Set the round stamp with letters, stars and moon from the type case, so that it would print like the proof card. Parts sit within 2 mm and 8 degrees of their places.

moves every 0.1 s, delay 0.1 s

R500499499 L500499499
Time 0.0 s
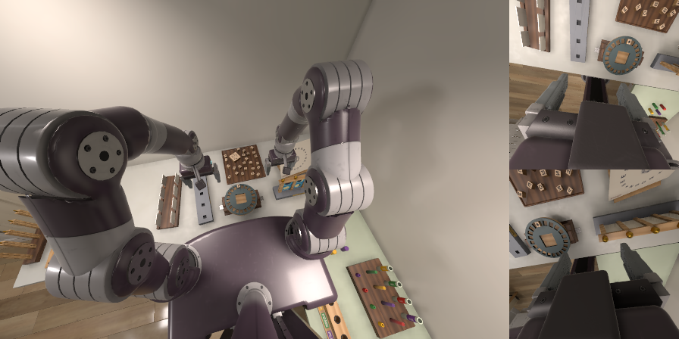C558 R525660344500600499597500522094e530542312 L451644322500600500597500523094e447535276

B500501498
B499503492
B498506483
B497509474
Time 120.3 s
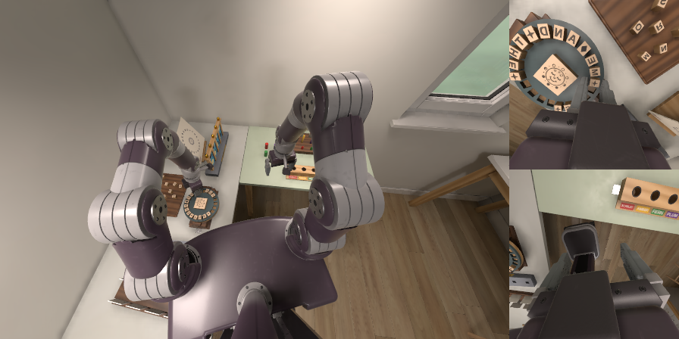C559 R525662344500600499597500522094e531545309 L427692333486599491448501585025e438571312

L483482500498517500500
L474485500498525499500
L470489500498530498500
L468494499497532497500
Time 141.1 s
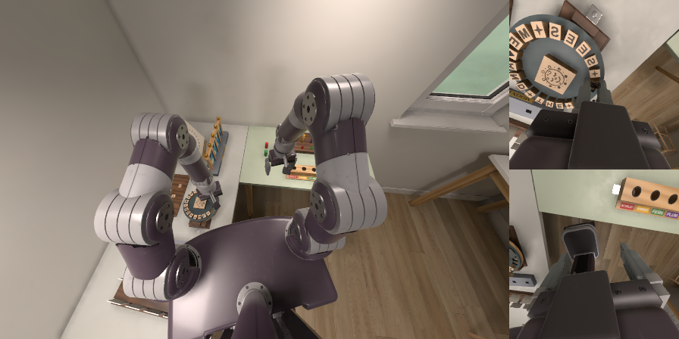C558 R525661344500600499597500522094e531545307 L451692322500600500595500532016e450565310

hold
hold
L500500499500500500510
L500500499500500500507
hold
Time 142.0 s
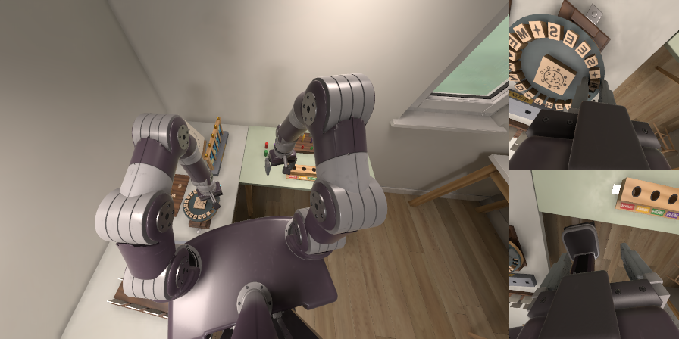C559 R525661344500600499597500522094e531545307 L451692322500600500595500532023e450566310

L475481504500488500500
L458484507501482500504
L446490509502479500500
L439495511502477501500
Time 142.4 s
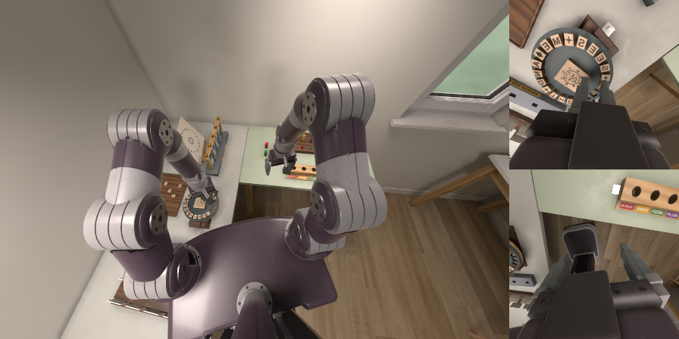C558 R525661344500600499597500522094e531545307 L442685324500600501589499546027e441560307

L436498511502477501500
L436499511502477501500
L437500510502477502500
L436501510502477503500
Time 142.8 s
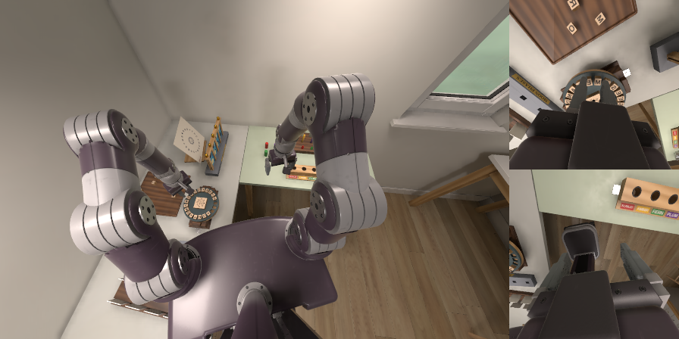C559 R525661344500600499597500522094e531545307 L416684329500600504569497573027e424561304

L436503510502477503500
L436505511501477504500
L436507511501477505500
L436510510500477506500
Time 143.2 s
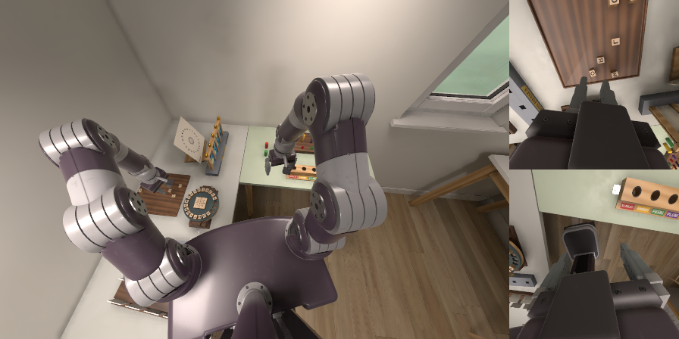C558 R525661344500600499597500522094e531545307 L390685334496600505541497591027e410566303

L437513509499477507500
L441515508499477507500
L448516508500478507500
L460515506500481505500
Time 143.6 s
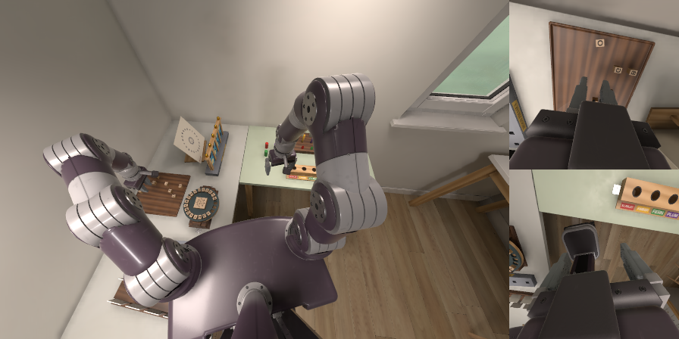C559 R525660344500600499597500522094e531545307 L364691339488599501509500600027e399579304

L473512504500487503500
L485507502501492502500
hold
hold
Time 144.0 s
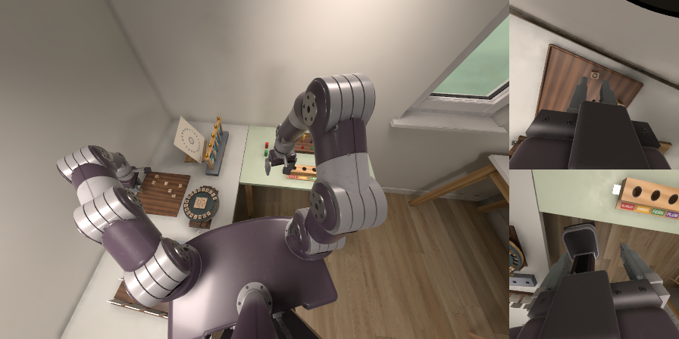C559 R525660344500600499597500522094e532545307 L352696341484599498488501599027e394590305

L500499500
L500499500
hold
L501504499
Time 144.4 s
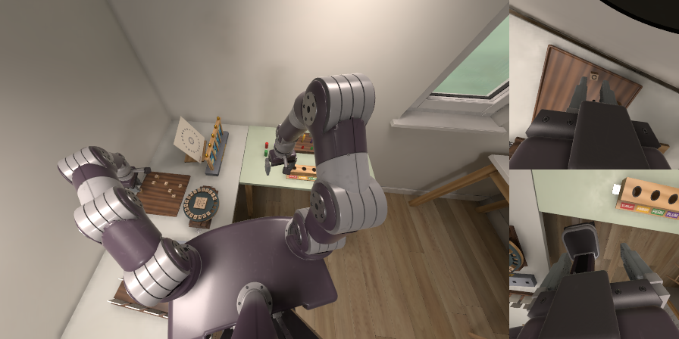C559 R525660344500600499597500522094e531545307 L351696341483599498488500599027e394590305

L501513499500500501500
L501518500
L501517500
L501512500
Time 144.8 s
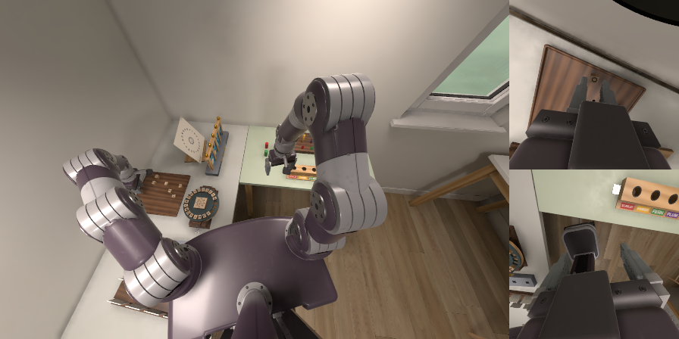C558 R525660344500600499597500522094e531545307 L351701341483598498488500599027e393594306

L501507499
L501503499
L501500499
L501499499500500500473
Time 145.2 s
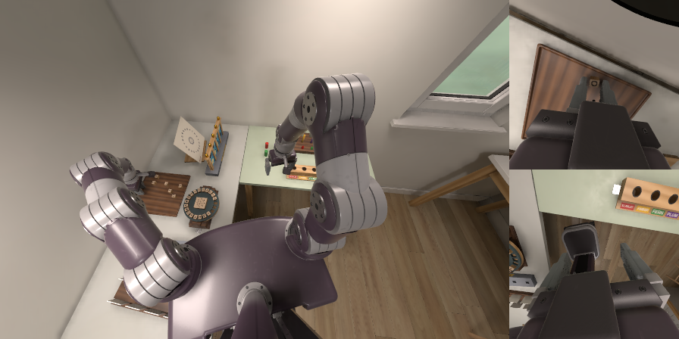C559 R525660344500600499597500522094e532545307 L351705341483598498488500599027e393598307

hold
hold
hold
L501494499
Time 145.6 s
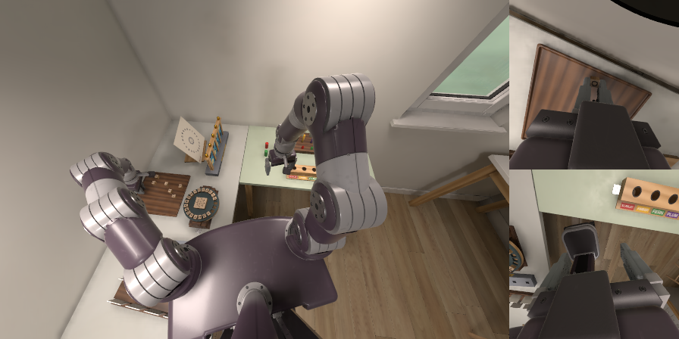C559 R525661344500600499597500522094e532545307 L351706341483598498488500599016e393598307

L501487499
L505477499500502500500
L511467497499506500500
L523461494500512499500
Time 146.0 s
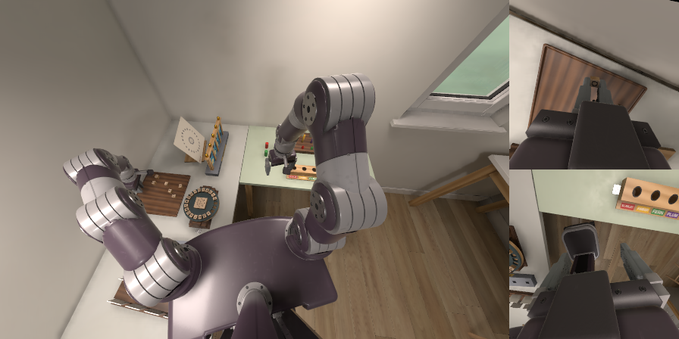C559 R525661344500600499597500522094e532545307 L352699341482598498490500600016e394593306

L537462491501520497500
L549468489502525495500
L557478488502526495500
Re500500500 L560486487502527496500e522467495
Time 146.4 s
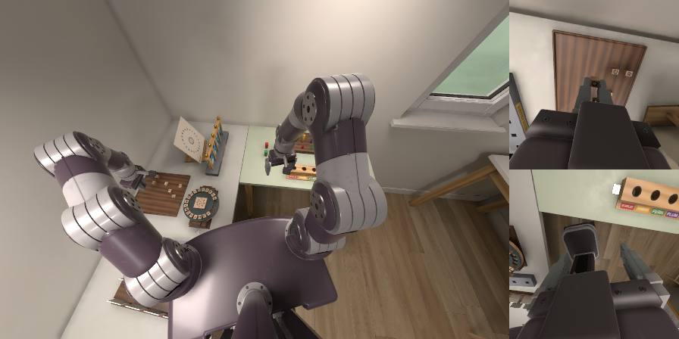C558 R525661344500600499597500522094e531545307 L368685337486599506519497598016e401574302

L561491486502527497500
L561494485501527498500
L562496485500527500500
L561497485500527501500
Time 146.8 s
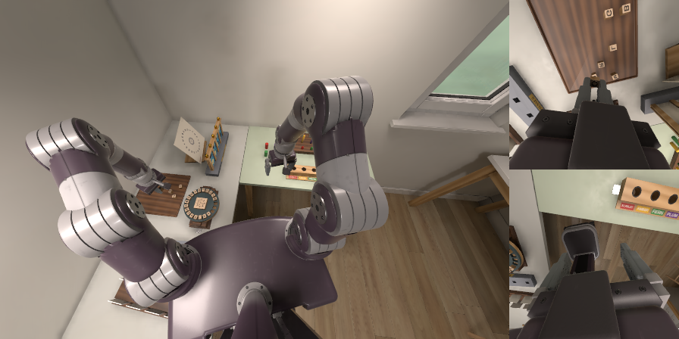C558 R525662344500600499597500522094e531546307 L393682332492599512555494583016e411562300

L561498485500526501500
L562499485500526501500
L562499486500527502500
L563500486500527502500
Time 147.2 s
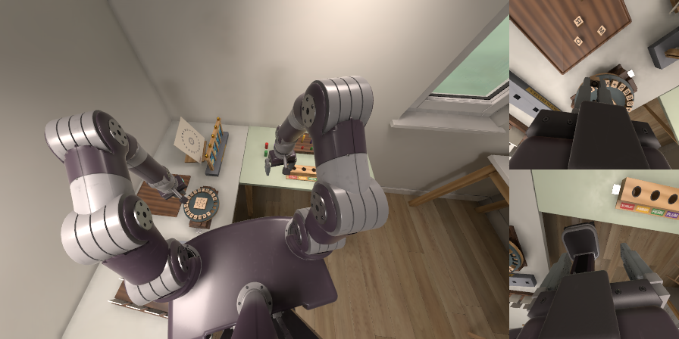C558 R525661344500600499597500522094e531546307 L417682325494599515582496557016e424557300

L564501486500527502500
L559504487500526501500
L552508488500525500500
L540509491500521500500
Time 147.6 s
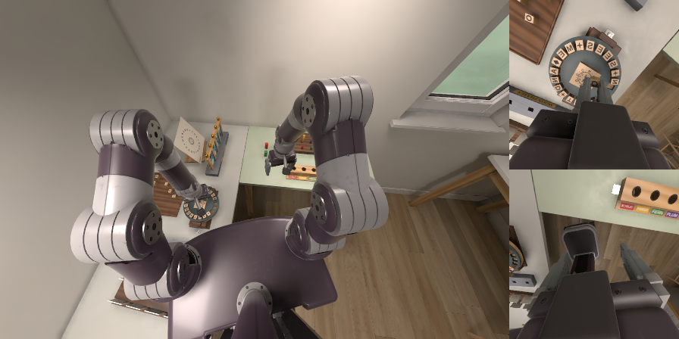C558 R525661344500600499597500522094e531546307 L441683320496599517597500522016e441556302

L527508493500515500500
L515505495500509499500
L506503497
hold
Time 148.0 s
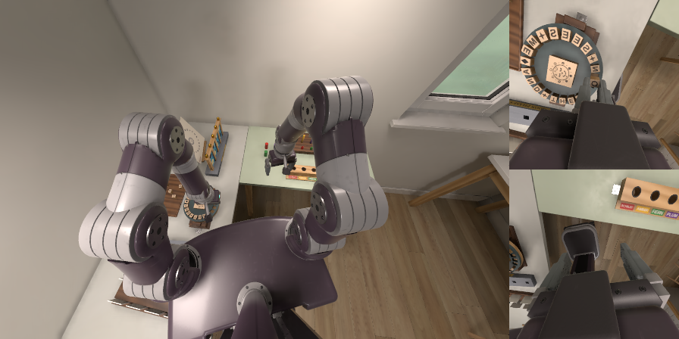C558 R525662344500600499597500523094e531546307 L451686317500599517600500503016e451559303

L500499499
hold
L500502499
L500508499
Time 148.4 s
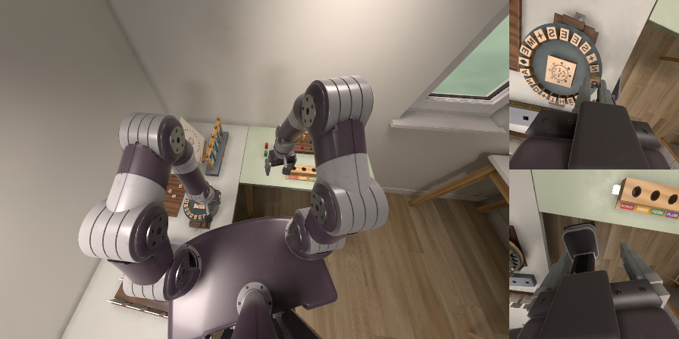C558 R525662344500600499597500522094e531546307 L452686317500599517600500503016e451560303

L500510499501500501500
L500508499
L500506499
L500505498
